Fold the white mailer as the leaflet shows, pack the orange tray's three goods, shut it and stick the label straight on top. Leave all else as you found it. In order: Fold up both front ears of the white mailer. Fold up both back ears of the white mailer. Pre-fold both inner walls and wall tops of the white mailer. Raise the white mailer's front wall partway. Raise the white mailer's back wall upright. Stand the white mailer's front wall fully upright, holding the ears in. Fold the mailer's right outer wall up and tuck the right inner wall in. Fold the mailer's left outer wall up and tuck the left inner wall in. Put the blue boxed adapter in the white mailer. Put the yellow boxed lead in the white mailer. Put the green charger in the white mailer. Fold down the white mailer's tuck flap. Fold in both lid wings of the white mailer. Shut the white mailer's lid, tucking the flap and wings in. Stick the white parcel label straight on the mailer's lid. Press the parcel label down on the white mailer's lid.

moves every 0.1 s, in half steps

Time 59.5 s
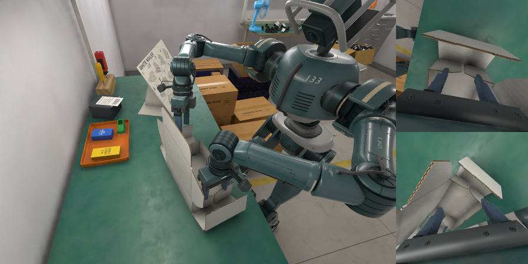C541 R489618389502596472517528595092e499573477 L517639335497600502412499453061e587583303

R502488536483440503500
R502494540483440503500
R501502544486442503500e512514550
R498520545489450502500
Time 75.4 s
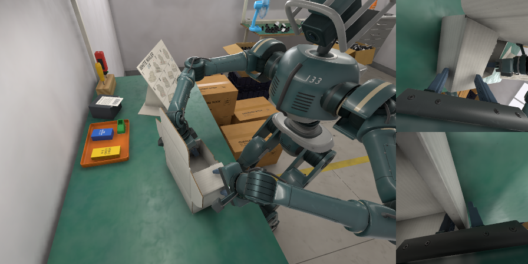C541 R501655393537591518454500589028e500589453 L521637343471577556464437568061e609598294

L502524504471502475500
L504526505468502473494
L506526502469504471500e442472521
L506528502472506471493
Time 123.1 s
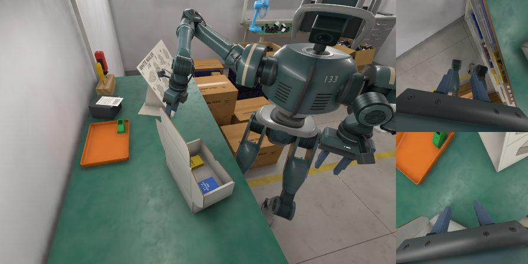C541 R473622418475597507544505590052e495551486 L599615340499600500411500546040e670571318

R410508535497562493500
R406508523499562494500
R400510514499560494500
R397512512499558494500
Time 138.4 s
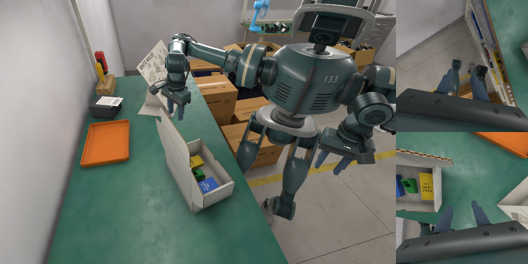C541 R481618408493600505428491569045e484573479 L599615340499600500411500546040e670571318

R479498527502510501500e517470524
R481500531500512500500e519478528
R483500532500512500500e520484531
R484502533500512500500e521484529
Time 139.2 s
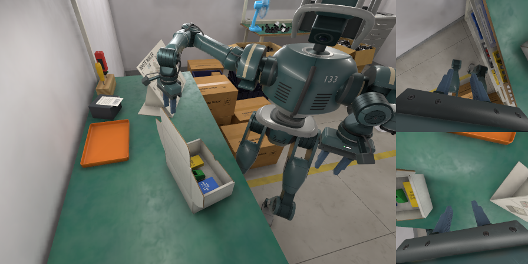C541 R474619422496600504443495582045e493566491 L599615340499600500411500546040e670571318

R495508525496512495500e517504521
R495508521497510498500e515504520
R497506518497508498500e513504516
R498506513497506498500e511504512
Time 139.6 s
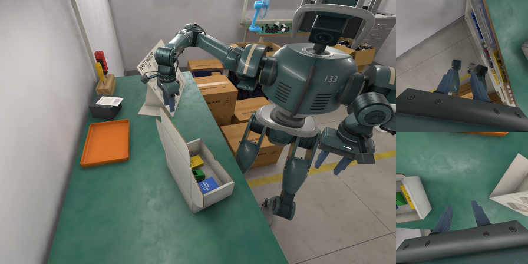C541 R473621426499600501449499586045e497567496 L599615340499600500411500546040e670571318

R499506509498504499500e508504510
R500504507499502497500e504504505
hold
R500500500500502500500
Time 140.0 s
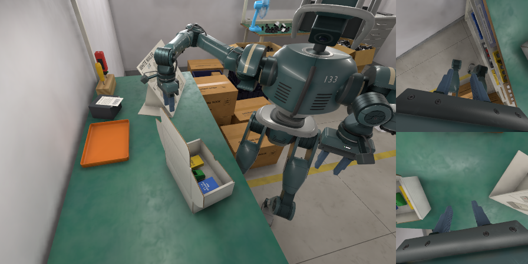C541 R473622427500600500451500587045e498568497 L599615340499600500411500546040e670571318

hold
R500500500
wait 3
R499500502e497516501
R501500503e496528502
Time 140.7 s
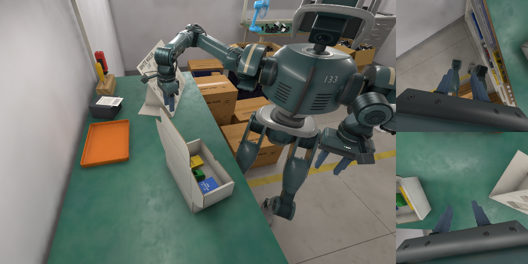C541 R473622427500600500451500587045e498569498 L599615340499600500411500546040e670571318

Re494534501
R500500500e494530498
Re494530498
R499498497
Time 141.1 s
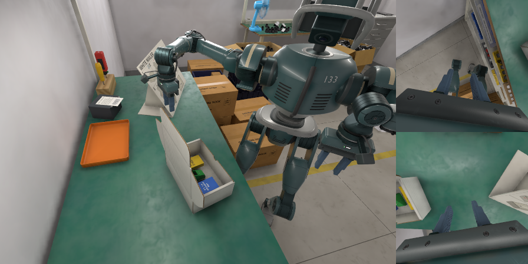C541 R473622428500600500451500587045e497576498 L599615340499600500411500546040e670571318

R499498497500498500500e495516497
hold
hold
hold
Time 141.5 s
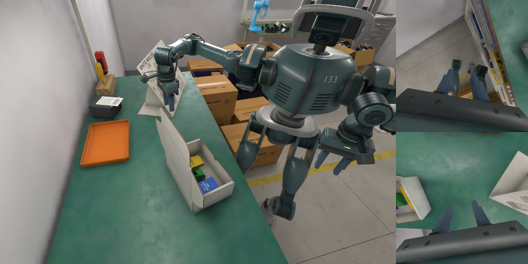C541 R473622427500600500451500587045e496578497 L599615340499600500411500546040e670571318

hold
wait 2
Re497512498
R499500502e497526498 Le500498500
Re495526497
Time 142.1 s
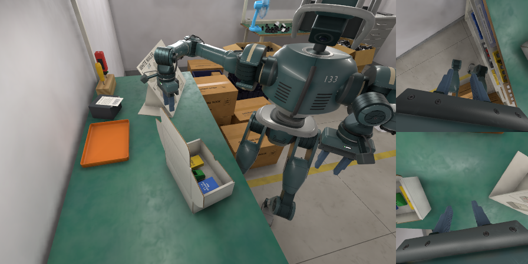C541 R473622427500600500451500587045e496581497 L599615340499600500411500546040e670571318

Re496526495 Le500500500
R500498500502500501500e496522495
Re496512495
R501500498
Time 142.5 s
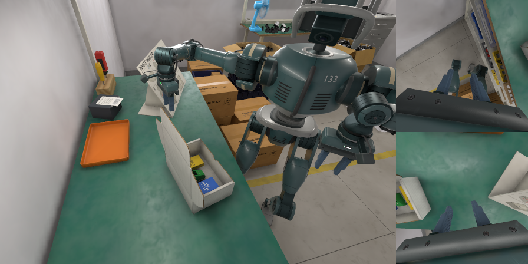C541 R473622427500600500451500587045e495585496 L599615340499600500411500546040e670571318

hold
hold
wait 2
R499500497 B500500499
R501500496 B500500498
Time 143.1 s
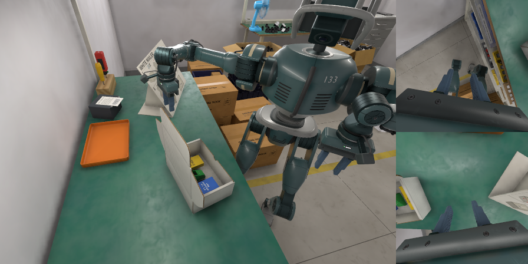C541 R473622427500600500451500587045e495585496 L599615340499600500411500546040e670571318

R500500493500498500500 B500500496
R500500490 B500501494
R498500489500496500500 B501501493
R500500486 B501501492
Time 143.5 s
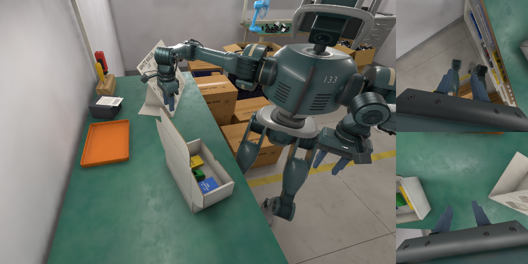C541 R473622427500600500450500587045e495585496 L597615340499600500412500547040e668571317

R500500483500496500500 B501501491
R500500483500496500500 B500501489
R500500478500496500500 B500501488
R500500478500494500500 B501501487
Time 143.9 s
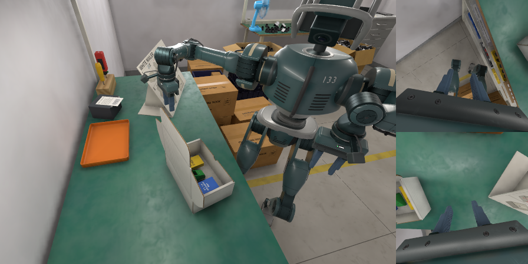C541 R473622427500600500451500587045e494584496 L594615340499600500414500550040e665571315

R500500476500494500500 B501501485
R499500473500494500500 B501501484
R501500471500494500500 B501501484
R500500468499492502500 B501501482
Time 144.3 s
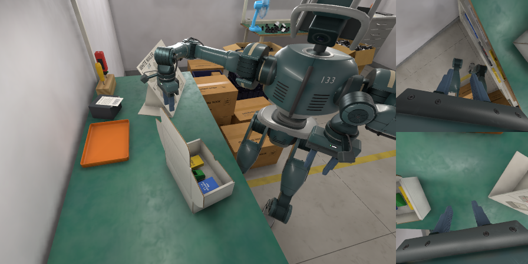C541 R473622427500600500451500587045e494583496 L590615340499600500416500555040e659571312

R500500468499492502500 B501502481
R500500468500492500500 B502502480
R499500466500492500500 B502502480
R499500463500492500500 B501502479
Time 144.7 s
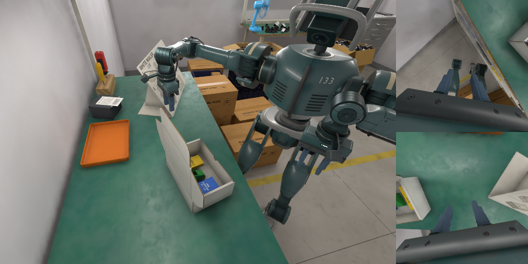C541 R473622427500600500451500587045e494582497 L585615341500600500420500560040e652571308

R499500463500492500500 B501502478
R500500461500492500500 B501502477
R500500461500490500500 B502502477
R500500461500490500500 B502501477
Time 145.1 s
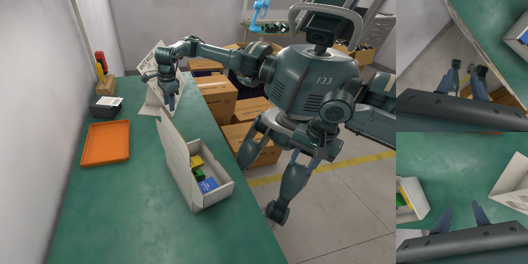C541 R473622428500600500451499587045e495581497 L579615342499600500424500565040e644571304

R500500458500492500500 B502501476
R500500458500492500500e483490469 B501502476
R500500461500490500500e485486473 B501502476
R501498460499490502500 B501502476
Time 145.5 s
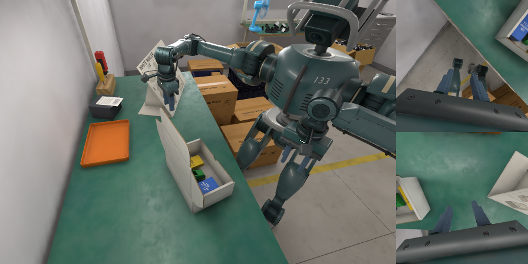C541 R473622428500600500451500587045e496578497 L573615344499600500429500571040e635571301

R498500460498490499500 B502502476
R498500460498490499500 B502502476
R500500458500492500500 B502502477
R500500461500492500500 B501502477
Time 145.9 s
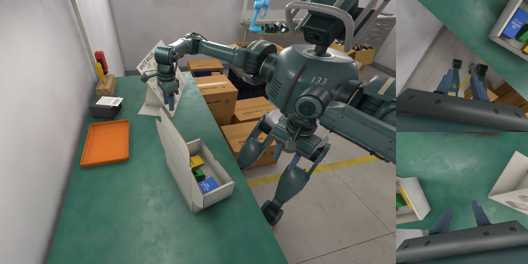C541 R473622428500600500452500587045e497577497 L567615346499600500435500576040e626571299

R500500461500490500500 B501502477
R500500461500490500500 B501502478
R499500463500492500500 B501502478
R499500466499492502500 B502502479
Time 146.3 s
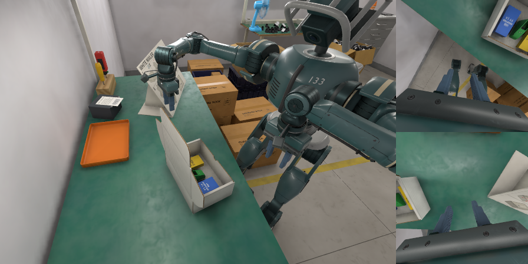C541 R473622428500600500451500587045e498576497 L562615348499600500440500580040e617571297

R501500467499492502500 B502502480
R501500467500492500500 B501501481
R500500468500494500500 B501501481
R499500473500494500500 B501502482
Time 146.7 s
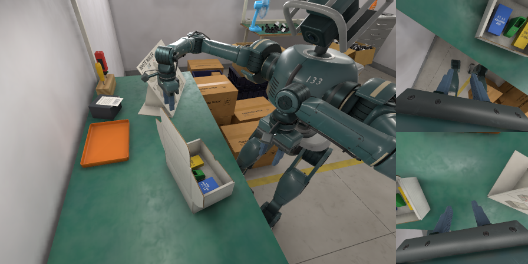C541 R473622429500600500452500588045e500576497 L557615350499600500445500584040e609571296

R499500473500492500500 B501502483
R499500473500494500500 B501501484
R500500476500496500500 B501501486
R499500477500494500500 B501501487
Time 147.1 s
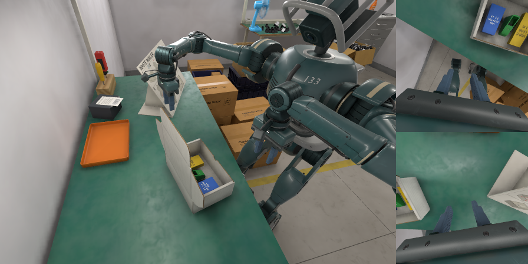C541 R473622429500600500452500588045e501575497 L554615352499600500449500586040e603571296

R499500480 B501501488
R500500483500496500500 B500501489
R499500484500496500500 B500501491
R500498486 B501501492
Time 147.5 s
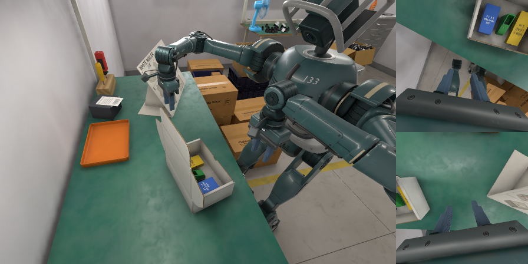C541 R473622429500600500452500588045e502575496 L552615354499600500452500588040e598571295

R501500488500498500500 B501500494
R498500492500498500500 B500500495
R499500494 B500500496
hold
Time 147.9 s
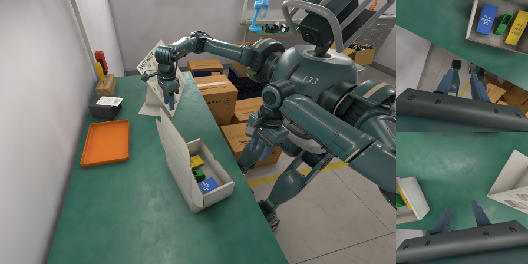C541 R473622429500600500452500588045e503575496 L550615354499600500453500588040e596571295

R501500498500498500500
R500500500
hold
hold
L487480498
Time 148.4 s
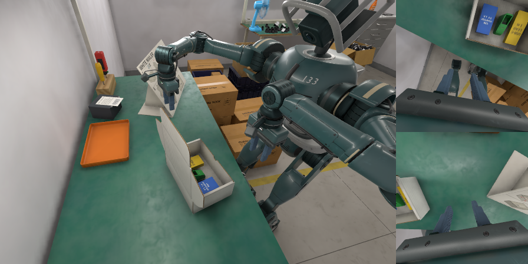C541 R473622429500600500452500587045e503575496 L550615354499600500453500588040e596571295

L473456493
L458434490
L448420491e478448524
L445414488501500506500e487438525
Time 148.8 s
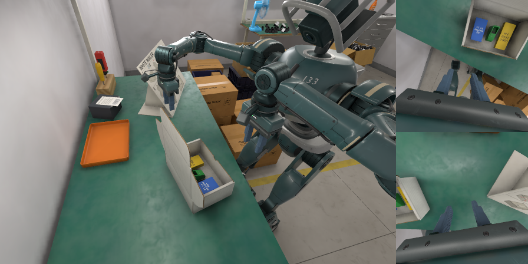C541 R473622429500600500452500588045e503575496 L542601353500600500453500588040e592563299

L441412486501500513500e490450522
L435416484502502518500e488464521
L428424484504502522460e486474520
L417440479506502523500e483484517
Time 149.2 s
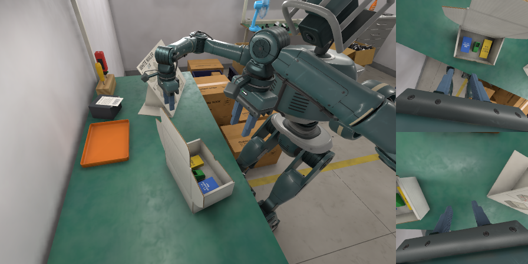C541 R473622429500600500452500588045e503575496 L528583349487599502455492589040e589555304

L409456473506502523500
L404470470504502522500
L402480469502502521500
L411492467501500516500
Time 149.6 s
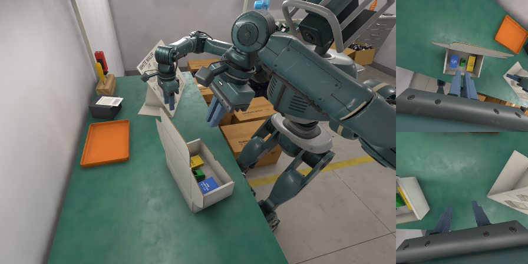C541 R473622429500600500452500588045e503575496 L507574343472596506458482589003e583554308

L423502466502500508500
L442510472499500504500
L459510482
L480506491
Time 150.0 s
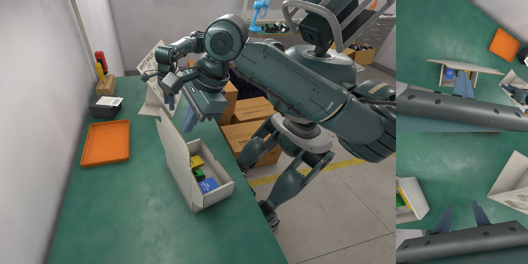C541 R473622429500600500452500588045e503575496 L494575337468595507459480589000e577555314

hold
hold
hold
hold
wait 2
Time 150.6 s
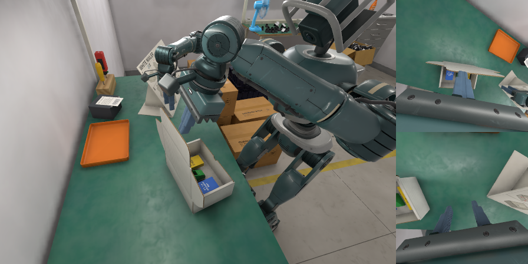C541 R473622429500600500452500588045e503575496 L493575336468594506459480589000e576555314

R506484485498522492500
R511470471496546485500
R512468469495552482500
R510472475495552479500 L500502500
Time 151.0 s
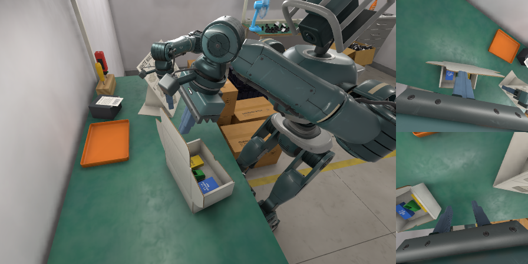C541 R475617424509600496477506597045e501574492 L493575336468594506459480589000e576555314

R508476478495554479500 L500512500
R506478477494554481500 L501522498
R508478478494552481500 L499530497
R509478480495552482495 L498532499
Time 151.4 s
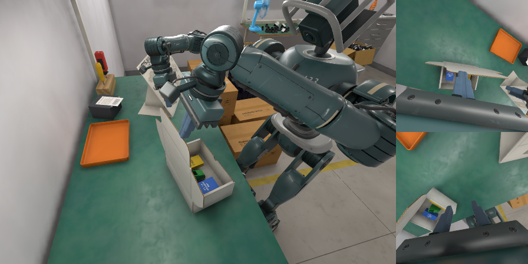C541 R476611419521597486519510598045e501573490 L493580336468594506459480589000e577557312

R506478480496554481500 L500526500
R506478480495554479500e504490508 L504518501
R508480478494552481500e505492511 L511516505
R506478477495552482500 L519518508
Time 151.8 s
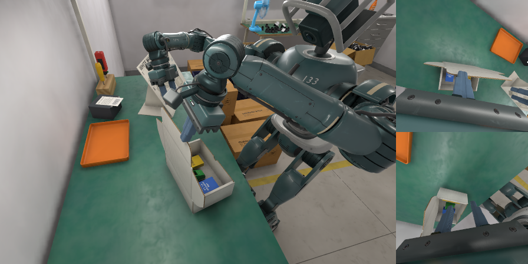C541 R478606415526593472558508581040e501572492 L494582337467594506459480589000e578559310

R508476474496554481500 L524520512
R509472472495552479500 L530522513
R508474474494542484500 L533528516
R503478478496534488500 L536534518e521506480
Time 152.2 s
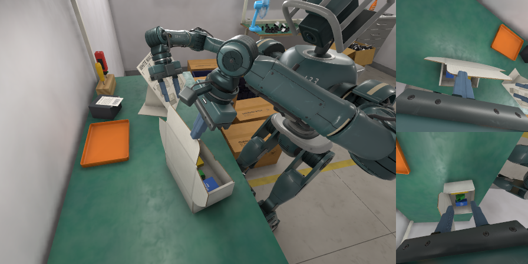C541 R480601409526588459584501554040e502571494 L501583340466594506459479589000e582559307

R503488485 L538542519
R499498494499506497500 L535548517
L530554513
L525550510
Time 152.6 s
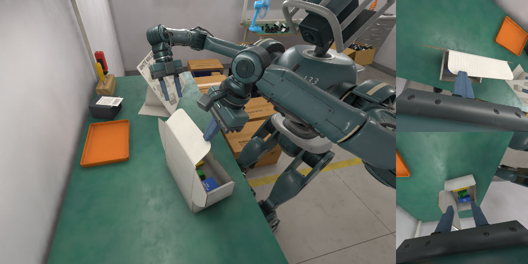C541 R480599408525586456589498546040e502571494 L509590344467594506459480589000e587561303

L515548506499500502500
L506550502497500505500
L499550497493500510500
L496550495490500518500
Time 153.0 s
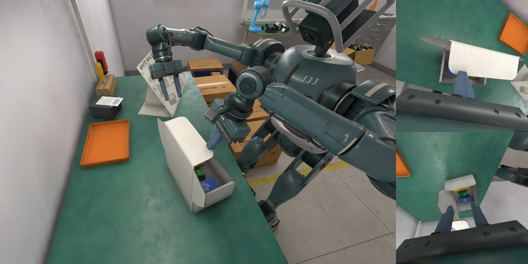C541 R480599408525586456589498546040e502571494 L511599345463593504460480590000e590566300

L490548493488500521500
L487546491488500521500
L482540490491500520500
L481534489493500517500
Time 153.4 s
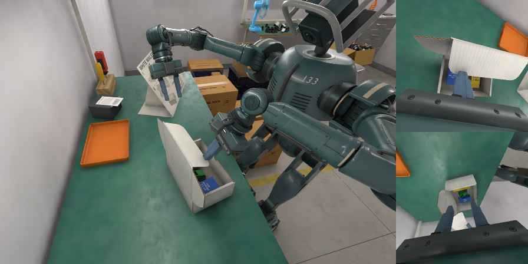C541 R480599408525586456589498546040e502571494 L508609344448585496463482591000e593571297

L486522493494500508500
hold
hold
L500502500500500500500
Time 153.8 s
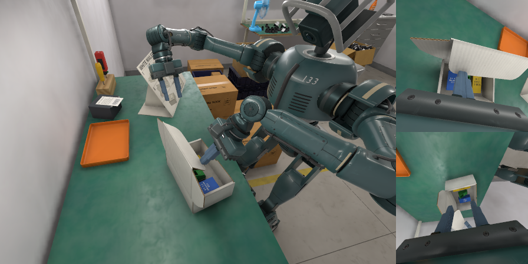C541 R480599408525586456589498546040e502571494 L506611343445583494464483592000e593573297

hold
L503496499502500497500
L515468506510500482500
R497502498 L529434508516500467500
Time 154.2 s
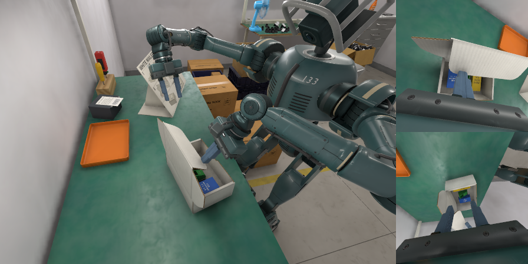C541 R480599408525586456589498546040e502571494 L508608343449586497463482591000e593571297

R481504485 L534408482517500465500
R461506468 L533402450515500471540
R447508454502500501500 L523438438511500484500
R442508450 L512482445506498492500
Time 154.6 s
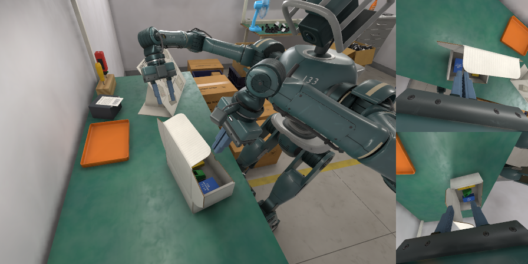C541 R473600401525587456589498546040e499571485 L515591335467594507459479589007e595564298

R450508460 L503504453510480492500
R465506473 L500506461519460486500e507498497
R483502486 L499506470524448483500
L496506478528442481500
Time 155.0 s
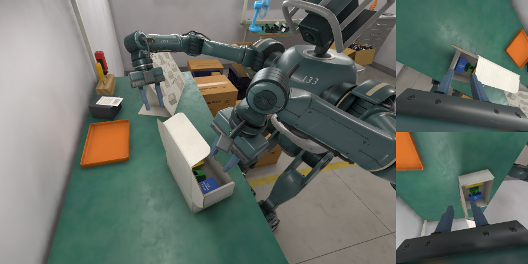C541 R465601395525587457588498547040e498570474 L515592326474596512436474572040e596564297

L494506484529440479500
R499500502 L494506484529440479500
L494508484529440479500
R500500500 L493508485529440479500
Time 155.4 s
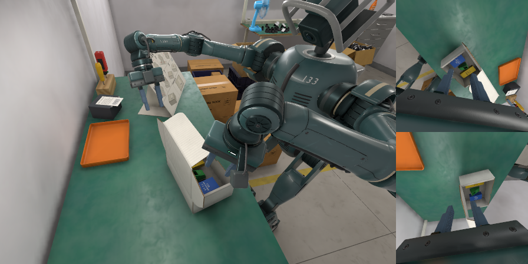C541 R465601395525587457589498546040e498570474 L514593323481595525408474528040e594566297

L493506485528440481500
L493508485528440481500
L491510484531440480500
L488510482530442482500
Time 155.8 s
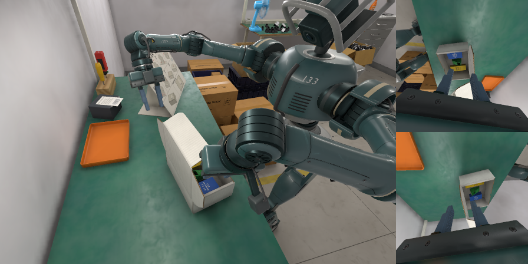C541 R465601395524587457589498546040e498570474 L512595319481590538403489479040e594569297

L485514473523452484500
L480520466515468489500
L478520468509484494500
L482516473
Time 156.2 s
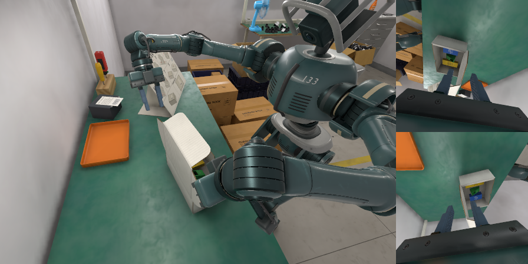C541 R465601395524587457589498546040e498570474 L508599313478586545412502453040e592571297

L490508486
L498502496
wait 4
L500500500
hold
hold
